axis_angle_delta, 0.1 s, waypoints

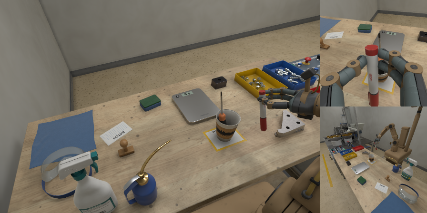R 332 -176 271, 88 35 -33, 36 -93 -3, 12, tips 0 -15 121, 10 11 123, -10 11 123. Camera 11 242 642, 72 -22 -66, -34 -94 -7

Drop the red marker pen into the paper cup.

position: 0.1 2.5 -0.3; rotation: 0.42 -0.85 0.32 5.4; gripper: 0.0; thumb: 0.0 1.2 -0.5; index: 0.0 -0.9 -0.3; middle: 0.0 -1.1 -0.4
